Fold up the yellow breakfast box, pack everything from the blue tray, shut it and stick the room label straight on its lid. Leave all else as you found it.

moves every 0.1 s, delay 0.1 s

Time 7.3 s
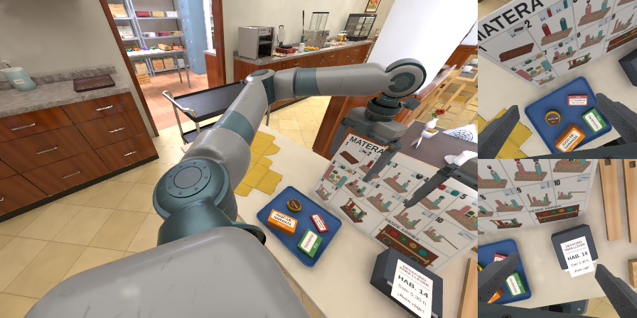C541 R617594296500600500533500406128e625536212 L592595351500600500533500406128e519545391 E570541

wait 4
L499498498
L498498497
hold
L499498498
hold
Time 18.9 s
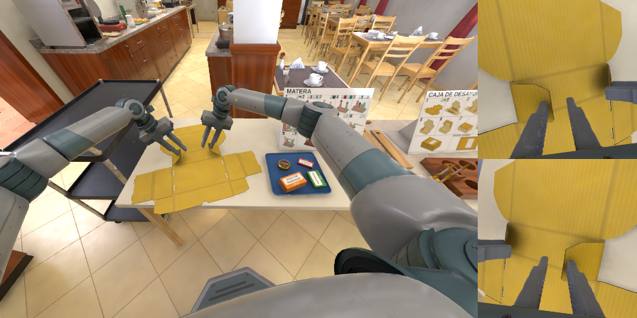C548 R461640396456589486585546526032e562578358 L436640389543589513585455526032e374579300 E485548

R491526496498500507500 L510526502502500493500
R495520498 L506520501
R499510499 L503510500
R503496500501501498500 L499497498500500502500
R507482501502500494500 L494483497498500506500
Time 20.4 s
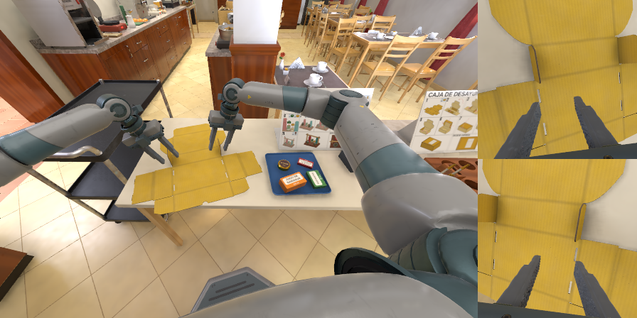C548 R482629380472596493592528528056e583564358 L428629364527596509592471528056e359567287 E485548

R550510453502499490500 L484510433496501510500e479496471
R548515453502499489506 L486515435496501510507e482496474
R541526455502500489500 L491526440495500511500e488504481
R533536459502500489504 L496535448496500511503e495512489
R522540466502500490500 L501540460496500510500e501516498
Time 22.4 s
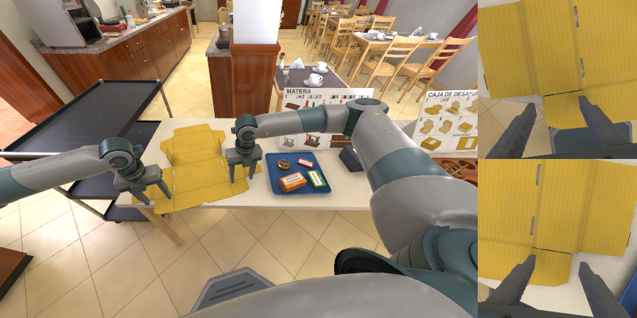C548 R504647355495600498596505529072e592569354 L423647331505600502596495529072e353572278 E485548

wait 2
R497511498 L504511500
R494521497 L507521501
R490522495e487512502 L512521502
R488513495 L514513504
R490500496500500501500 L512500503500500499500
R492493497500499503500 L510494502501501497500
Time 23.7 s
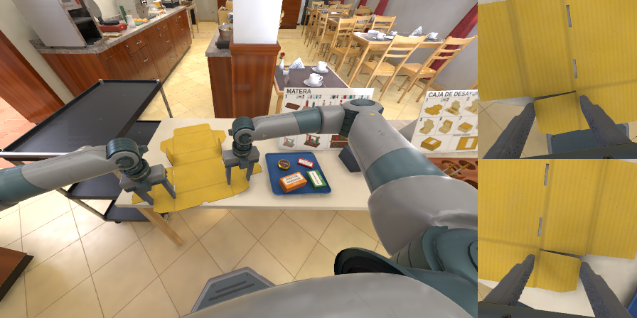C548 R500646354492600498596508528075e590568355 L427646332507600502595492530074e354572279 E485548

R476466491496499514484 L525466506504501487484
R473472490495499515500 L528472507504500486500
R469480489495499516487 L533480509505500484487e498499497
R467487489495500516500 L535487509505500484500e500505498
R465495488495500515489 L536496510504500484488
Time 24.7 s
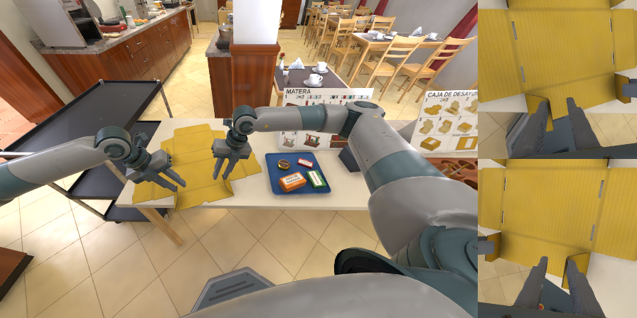C548 R480636348462592488588540527032e590575354 L447636338538592511588461527032e355577279 E485548

R480528493497500512500 L521528505504500489500
R487528495498501510500 L515529503503500491500
R492527497498501507500 L510527502503500493500
R496520497 L505520501
R499511498 L502510499
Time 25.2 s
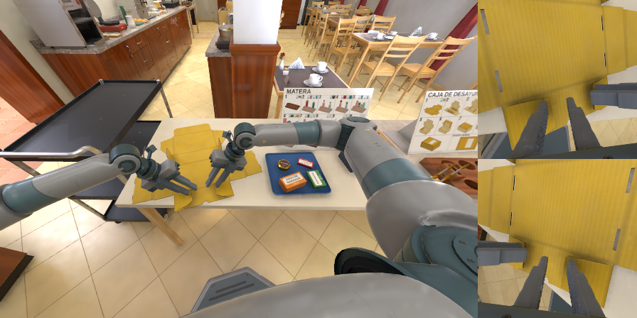C548 R473646346450585485582552524032e592584351 L454647340549586515582448525031e355586276 E485548

R503496500501500498500 L498497498499500502500
R507482501501500494500 L493483497497500506500
R511468502502500491500 L489469495496500509500e499474513
R515457505503500490507 L484458495497500511508e498465514
R524455513504500489500 L473455497497500511500e495461509
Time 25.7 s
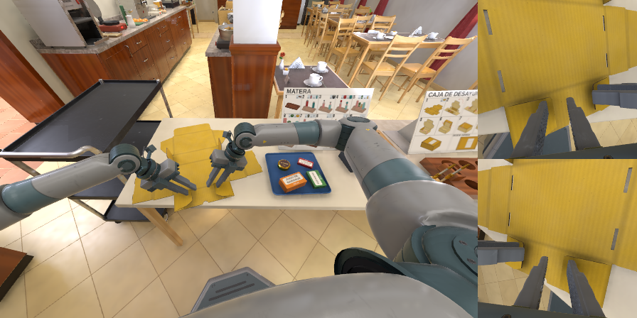C548 R475642346454588486584548525036e591578353 L452642339545588513584453526032e355580278 E485548

R534458525504500488507 L459458502497500512506
R544470537503500488500 L443469507496500512500
R550482544503500487507 L434482510496500512507
R554495548503499487500 L429494511496500512500
R555502550504500487507 L427503511496500512508
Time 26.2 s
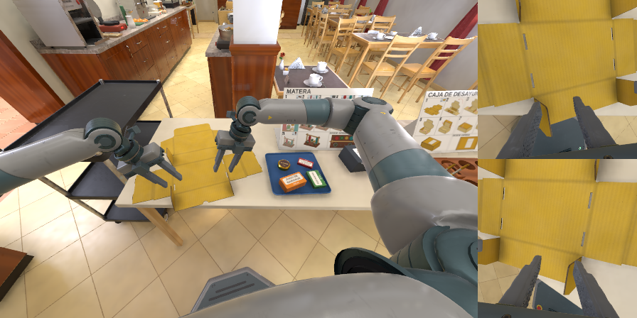C548 R489629358469595491591533527053e595566354 L434629342531595510591468528053e351568276 E485548

R555510550504500488500e515490495 L427510511496500513500
R554517549504500488508e511494496 L429518511496500513507
R549529544504500487500e505500498 L435529510496500513500
R544540539504500487504e498508500 L442540508497500513504
R535544531504500488500e494513501 L454544506497500512500
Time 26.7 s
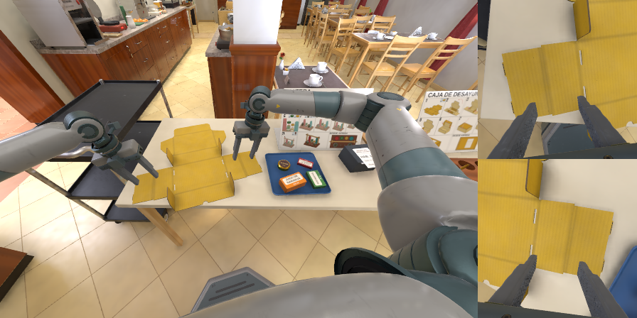C548 R509635377484599495594516528073e600564352 L406636346515599504594484529072e349567273 E485548

R526541523503500491500e494512501 L465540505498500510500
R517528514503500494500e494510501 L479528502
L489515501
L496505499500500502500
hold
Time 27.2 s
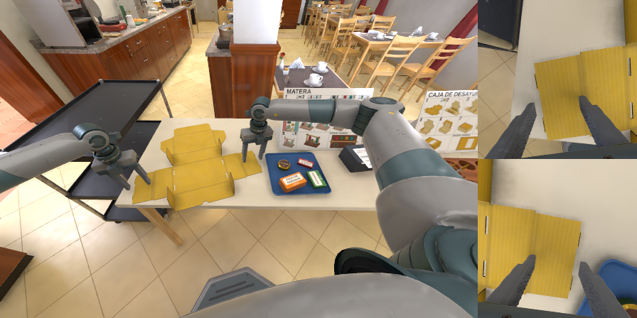C548 R518648384494600498596506529072e599568352 L395648348506600501596494529072e350571273 E485548

hold
hold
R498509499 L504509501
R496517499 L508517502
R491518497 L513518503
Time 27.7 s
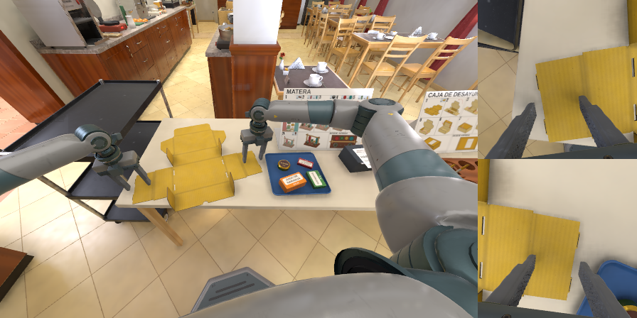C548 R518650384495600499596506529072e598569352 L396651348505600501596495529072e350572274 E485548

R488511496 L515510504
R488499496 L513499504
R490492497 L511494503e504497508
R492484497500500499500 L510485502500501500500
R489475496501500497500 L512476503499501503500
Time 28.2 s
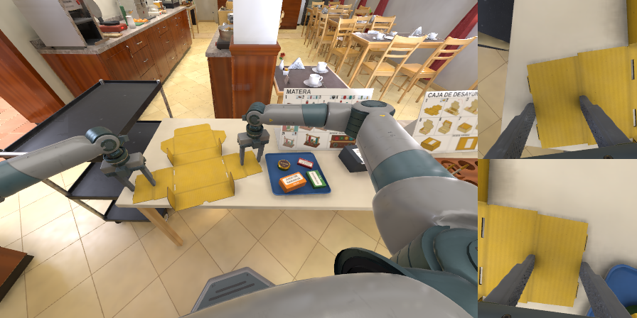C548 R515651384497600499596503528075e596569353 L398652349503600501596497529075e352572277 E485548

R485471493502499492500 L516471503498501508507
R481471492504499487506 L521471505496500513500
R478477492505499483500 L523477506495500517500
R480484493505500483500 L522484506495500517500
R495497498502500494500 L507497501499501506500
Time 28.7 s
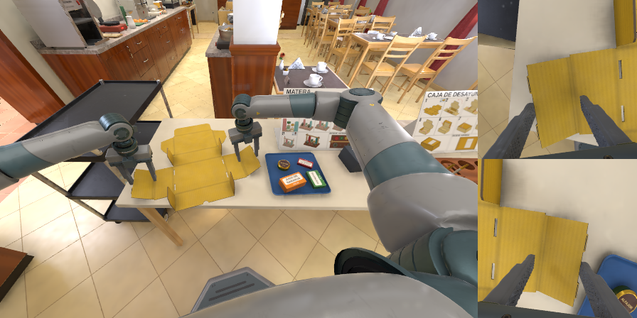C548 R511641383517598505594482528075e581562359 L403641351483598494594518529075e360566290 E485548

R512510503498499509500 L490509496503501491500
R521521506495499521500 L479521493507501479500
R521525505493500526500 L480526493508500474500e464517445
R511521502492500526500 L490521496508500474500
R500512499493500526510 L500512499508500475500
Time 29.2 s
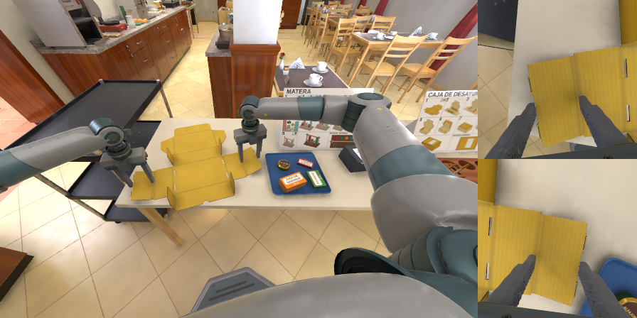C548 R516647384498600499596503529072e596567353 L398648349503600500596498529072e352570277 E485548

R491498497493500524500 L510497502508500477500
R484486495495500521500 L516486504507500480500
R477476493497500513489e503497499 L524476506
R471473490499500505460 L530473508502500495460
R472478490500499500460 L528479507500500500460
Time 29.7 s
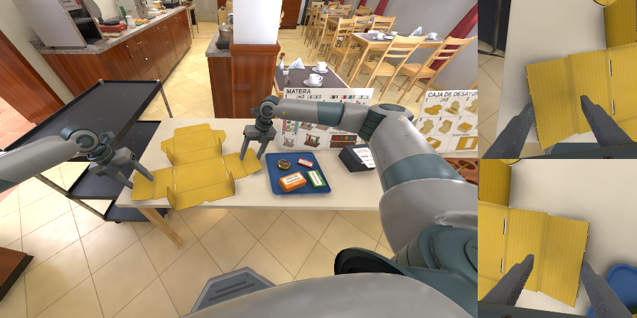C548 R509642383475597493592526528038e603569350 L404642351524597508593475528053e348571270 E485548

R489489496501500495460 L511489503498500505460
R501493500501500495462 L500494500499500505462
R503496499501500497500
hold
R504499500
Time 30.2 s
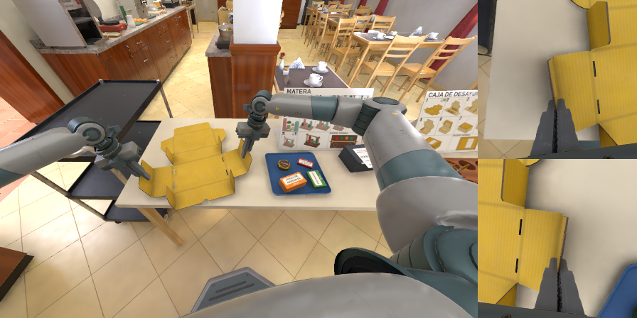C548 R508640382478597494593522529002e600567352 L406640351521598507593478528002e350569273 E485548

hold
hold
R502491499501501496500 L499491499499500504500
R500483498502501494500 L502482499498500506500
R494473497503500489500 L507473501497500511500
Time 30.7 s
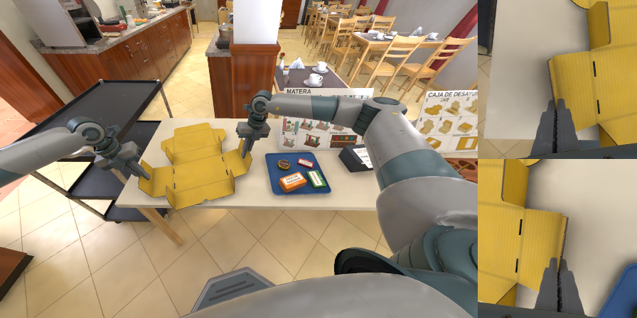C548 R507638381480598494594521528002e599566352 L406639351520598506594479528002e350569274 E485548

R488469496505500485500 L513468503495500515500
R480467494506500482500 L520467505494500519500
R474468492506500480500 L526468508494501520500
R470471490506500479500 L531471508494501521500e544472558
R468475489507500479500e423472514 L534475509494501521500
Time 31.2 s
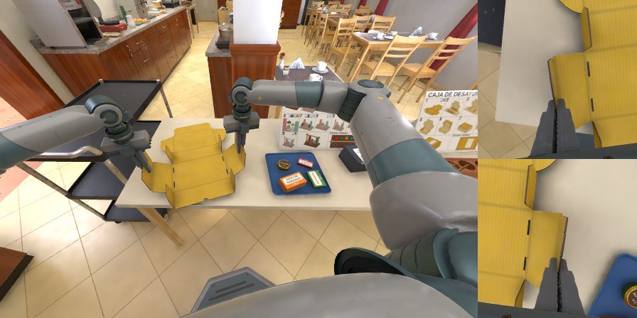C548 R501627380503600501596497529002e581555358 L413627353497600499596503529002e360560290 E485548

R466479488507500479500 L535479509494501521500
R467483489506500481522 L534483509495500519522
R478489492504500489500 L523489506497500511500
R492494496501500498540 L509494502500500502528e512492510
R506496500498500507522 L495496498502500493500
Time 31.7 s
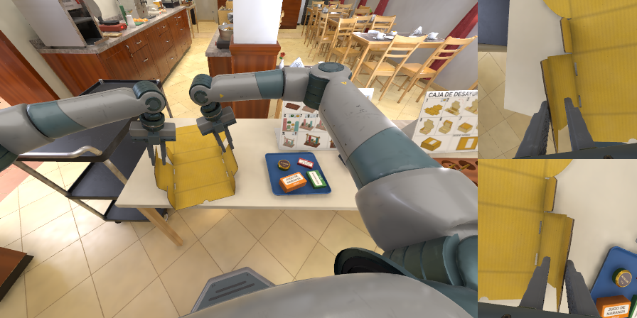C548 R490621376524597507593475528047e559548361 L424622356477597493593525529048e376552305 E485548

R513496502496500513523 L488496495504501488522
R517495504495500516500 L484494494505500485500
R519495505495500517534 L483495493505500484533
R521496506496500514500 L480496493504500486500
R521497506497501511504 L481498490504500489479
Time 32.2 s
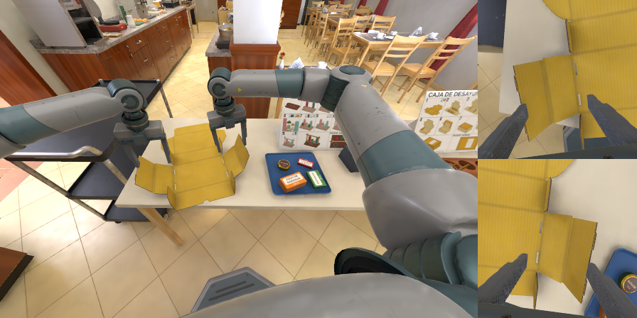C548 R496620378505600502596495529104e576551359 L418620355494600498595506529103e363553294 E485548

R511493509498508506500 L493499481504500492500
R499489512499515503500 L510499471504500494493
R488488515500521501500 L530494465503500498500
R483490517500524500500 L543489464502500502491
R482495519500525500500 L550490465502500503500e514492518
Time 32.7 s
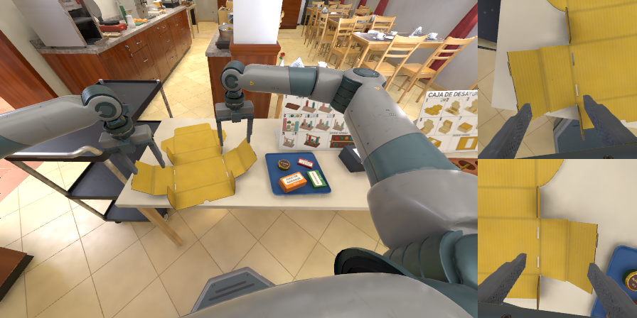C548 R496617384500600500600500507103e578551359 L424619344500600504596499529077e358555287 E485548

R483499520500525500497 L552497465502500503483
R483503521501525500500 L551504465502500502500
R482506520501525500500 L551508466503500501492
R482507521501525500500 L550510466
R481509521501525500500 L550511466503500500491
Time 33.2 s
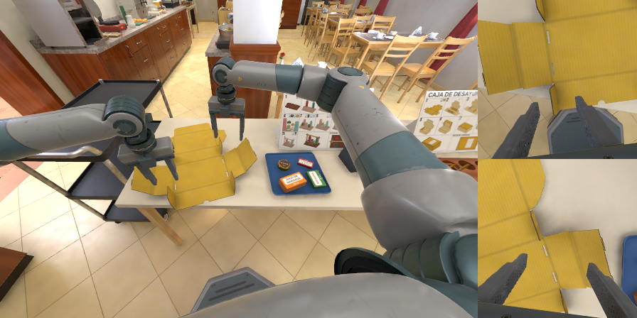C548 R489618391500600499597500477100e568551360 L442620332497600507596501529060e365554296 E485548

R482509521501525500500 L551511467
R482510520501525500497 L552512469503500501490
R484511519501525500500 L553513474503500501500
R485514517501525500500 L555515480503500501491
R488516514501525500500 L556517489503501500500
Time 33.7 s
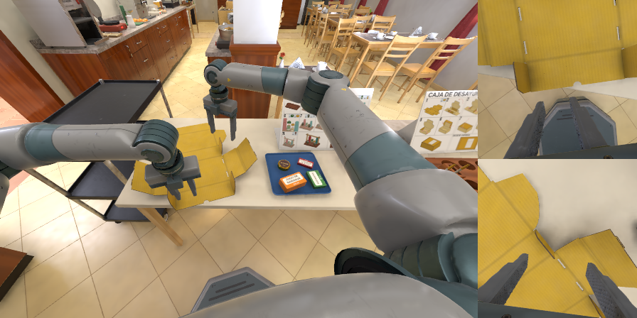C548 R482623399500600500584500446097e558554361 L461625322496599511596501529032e380559309 E485548

R490518511501524500500 L557519496503501500491e557514533
R492521508501524501500 L556520502503500500500
R494524506501525501497 L556520507503500501491
R496527503501525501500 L555522510503500501500
R498528501500525500497 L553524513504500501493
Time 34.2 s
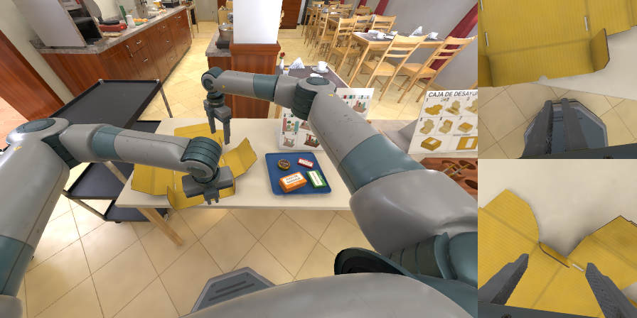C548 R479631403500600500562500421094e553559361 L483633322495599515596501529014e403564321 E485548

R499528499500525500500 L548526517504500500500
R499528499500524500500 L542527519504500500495
R499525498501522500500 L530527522503500500500
R499521498501518500500 L519525522503501500500
R499514498500512500500 L509518517
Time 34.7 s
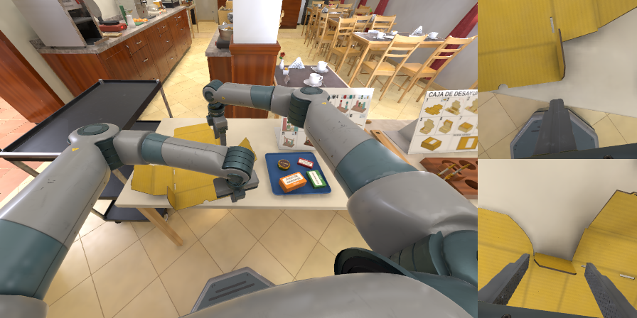C548 R478643403500600500532500405093e551565360 L498645331493598519596501529000e419571325 E485548

L504510509
hold
hold
hold
R502499498 L499499509
R504499496 L498499518500499500500
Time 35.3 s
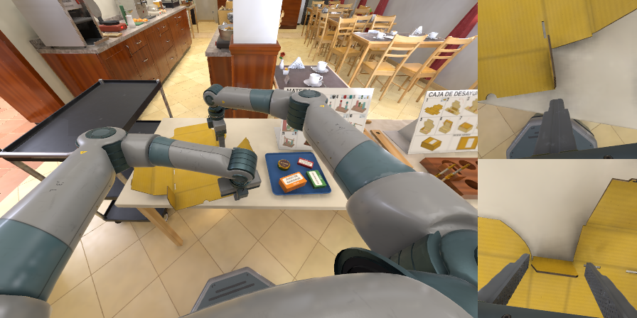C548 R478644403500600500529500404093e551566360 L499646333494598520596500529000e419573325 E485548

R505499494 L497499521
R504498492 L497497517501499500500
R503494491 L496493513503500501500e497491501
R503490490 L495487512506500501500
R503487487 L494481517508500502500
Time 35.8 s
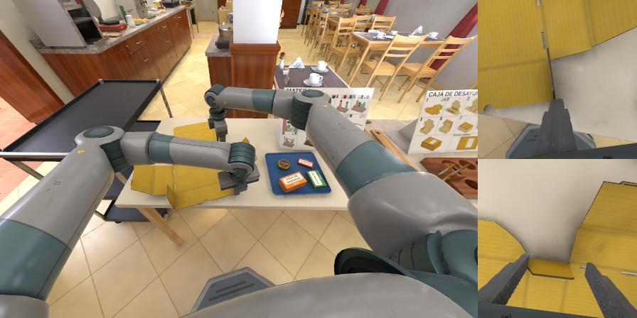C548 R480643401500600501529501404095e555565360 L499646339494598520596500529000e419571325 E485548

R504485484 L492477522510500503500
R505484481 L490477529512500504500
R507483478 L488479534514499504500
R508485475e511491501 L487484536514499504500
R508486473e514491500 L487489537513499504500
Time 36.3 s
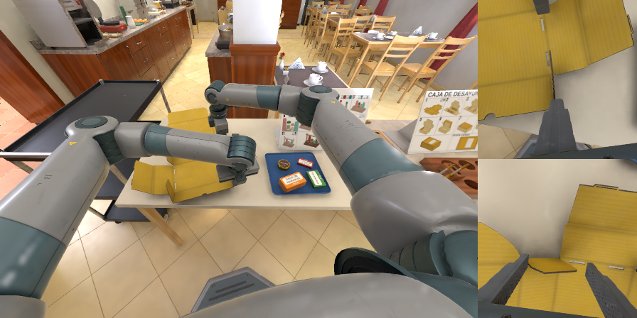C548 R481637397499600502529502404095e560562361 L496637347491594532596500529000e419564327 E485548

R508489472e513493500 L487493536512500504500
R508491471e512496500 L488495533511500504500
R508494471e511496500 L490498527509500503500
R508497472498500499490e513499499 L491501523507500503500
R508501474 L494504516
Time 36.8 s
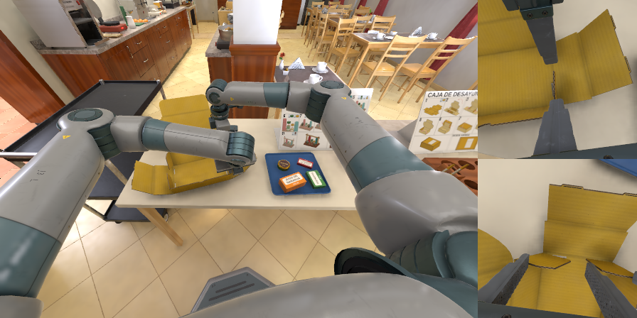C548 R484633387499600502529502404094e566559361 L492633359486588545596500529000e418560327 E485548

R507504476498500499485 L495505510
R507508479
R506510481499500499479 L498503500
R505511484 L501488491
R503509488 L501471481e498480501
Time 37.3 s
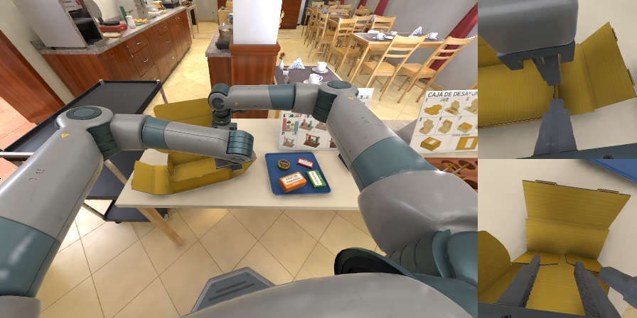C548 R486634380500600501529501404049e569560360 L491633362485587548596500529000e418560327 E485548

R502509491 L486464472498500498500
R502509493 L466465468496500497500
L447475467493500497500
L436481470492500496500e429488473
L432485475491500496500
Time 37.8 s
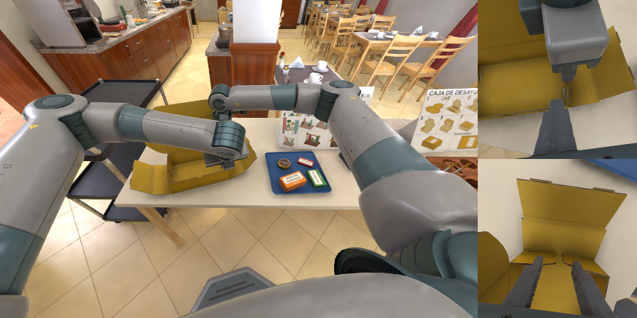C548 R487633378500600501529501404048e570559360 L482620352488589544596499529000e403551322 E485548

L430487480491500496500
L428491485491500496500
L427492489491500496500
L427493491492500496500e432494446
L427493492492500497500
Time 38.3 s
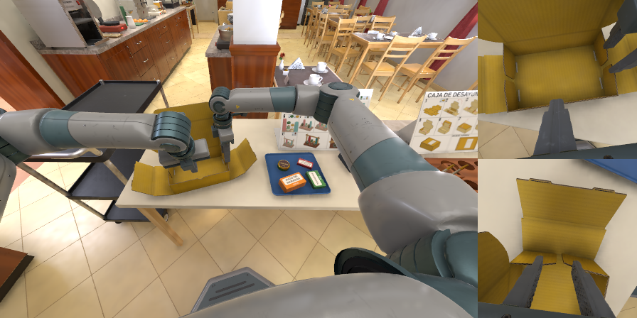C548 R487635378500600501529501404048e570561360 L455618346493594533596497529000e374551305 E485548

L428493493492500497500
L428495494492500496500
L428497497492500496500
L428500499492501496500
L428503502492500496500
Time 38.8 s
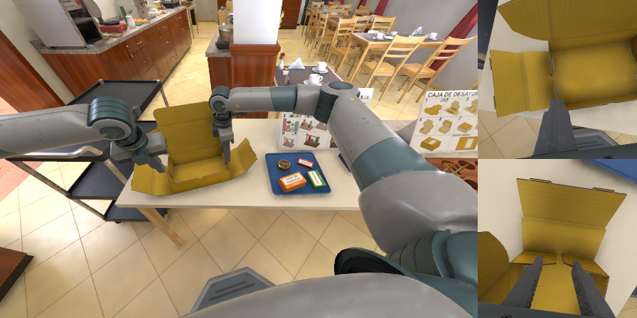C548 R487634378500600501529501404048e570560360 L427616344498597523596495529000e354550283 E485548

Re498506500 L428505504492500496500e475504459
L429510505491500496500e481504466
L431515505491500497500
L439527505491501497500
L449539504492500497500
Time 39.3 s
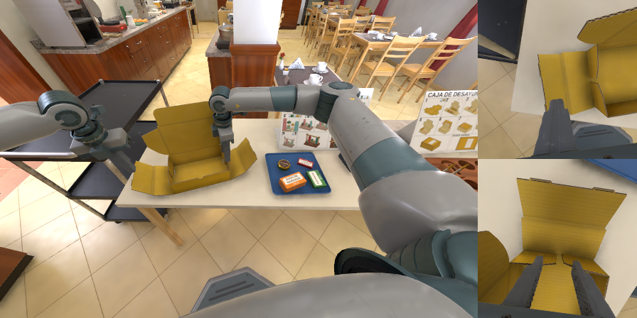C548 R487634378500600501529501404048e570560360 L399619346504599511595493529000e346552269 E485548

L464545502493500497500
L477544501494500497500
L488531500
hold
L499506500
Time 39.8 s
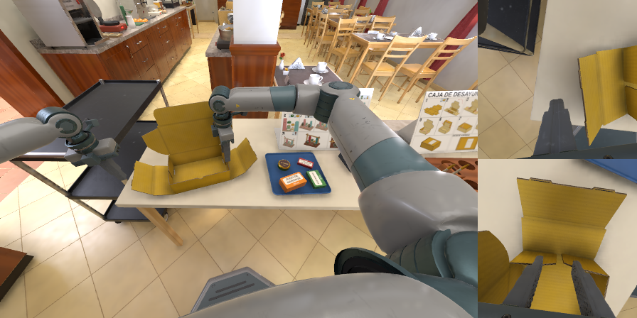C548 R487634378500600501529501404048e570560360 L387635346509600502595491529000e346559268 E485548

hold
hold
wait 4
L502499500
hold
hold
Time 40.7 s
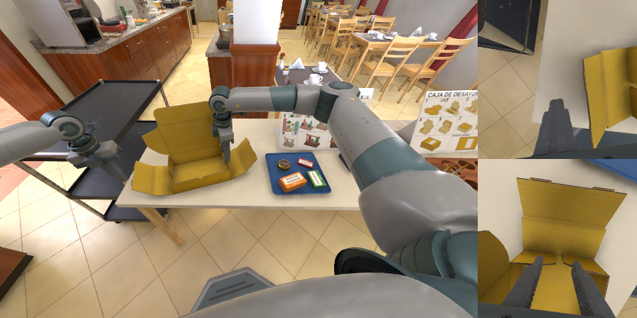C548 R487634378500600501529501404048e570560360 L387636347508600503595491529000e346559268 E485548

L503519499501500499500
L507537499501500496500e501517499
L520542503503500489500e502524499
L535532509505500483500e502525498
L548517514507500478500e503523500
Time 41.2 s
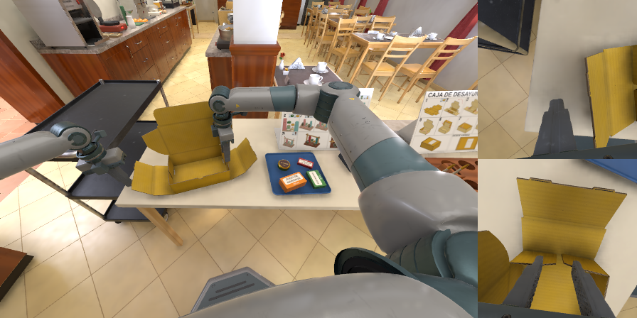C548 R487634378500600501529501404048e570560360 L392646348517598505594482529000e346565268 E485548

L554506515508500477510
L545492513508500476509
L533480509508500477511
L523472507508500476500
L522471506508500476508
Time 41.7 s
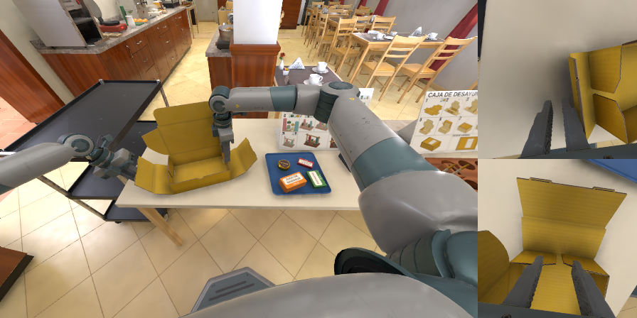C548 R487634378500600501529501404048e570560360 L407644352546588514584452525016e346571264 E485548

L525474508508500475500
L528478509507500475506
L530482509507500477500
L532484510506499480508
L537486511e507514508
